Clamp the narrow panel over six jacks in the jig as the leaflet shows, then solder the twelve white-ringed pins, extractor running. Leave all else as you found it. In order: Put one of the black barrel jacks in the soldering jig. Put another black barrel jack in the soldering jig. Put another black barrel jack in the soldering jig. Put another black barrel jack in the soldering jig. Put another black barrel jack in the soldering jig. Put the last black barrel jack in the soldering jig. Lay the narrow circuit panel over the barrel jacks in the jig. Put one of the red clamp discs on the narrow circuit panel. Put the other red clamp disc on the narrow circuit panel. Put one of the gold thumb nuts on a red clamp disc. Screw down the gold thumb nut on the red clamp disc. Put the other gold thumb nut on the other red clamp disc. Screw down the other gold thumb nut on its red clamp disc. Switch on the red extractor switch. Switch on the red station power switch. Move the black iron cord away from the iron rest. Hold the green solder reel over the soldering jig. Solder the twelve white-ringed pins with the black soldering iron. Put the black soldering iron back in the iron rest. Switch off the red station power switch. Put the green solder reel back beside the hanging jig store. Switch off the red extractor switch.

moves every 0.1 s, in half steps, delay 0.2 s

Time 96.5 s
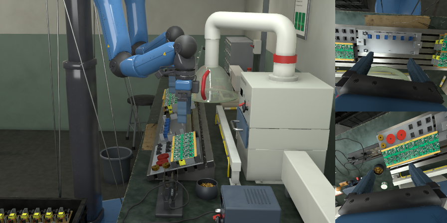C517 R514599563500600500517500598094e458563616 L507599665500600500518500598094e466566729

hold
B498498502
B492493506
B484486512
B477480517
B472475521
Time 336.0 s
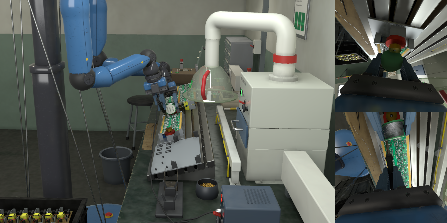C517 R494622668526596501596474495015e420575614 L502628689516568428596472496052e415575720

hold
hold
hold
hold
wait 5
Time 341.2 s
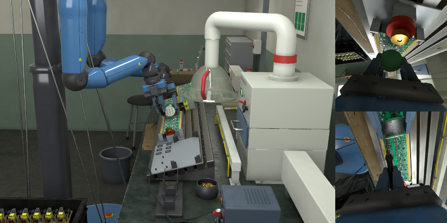C517 R493622658526596501596474495015e414575610 L502628680516568428596472496052e414575721

hold
hold
hold
R501500497 L499498498
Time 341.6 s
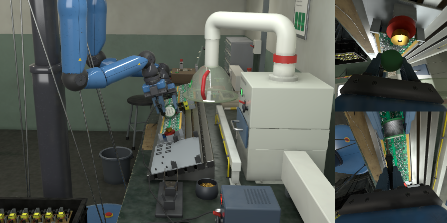C517 R493622658526596501596474495015e414575610 L502628680516568428596472496052e414575721

L501498496
R501502497 L501498496
L501498496
R499502498
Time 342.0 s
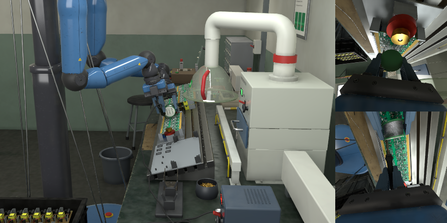C517 R493622658526597501596474495015e414575610 L502628679516568428596472496052e414575721

L499498498
hold
hold
hold
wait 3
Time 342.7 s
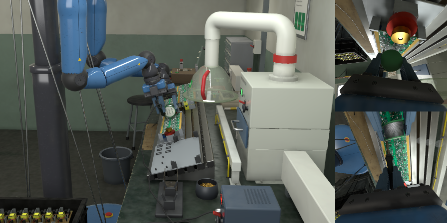C517 R493622658526596501596474495015e414575609 L502628679516568428596472496052e414575721

hold
hold
hold
hold
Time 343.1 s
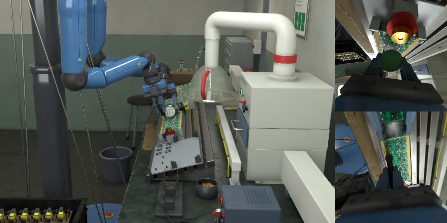C517 R493622658526596501596474495015e414575609 L502628679516568428596472496052e414575721

hold
hold
hold
hold
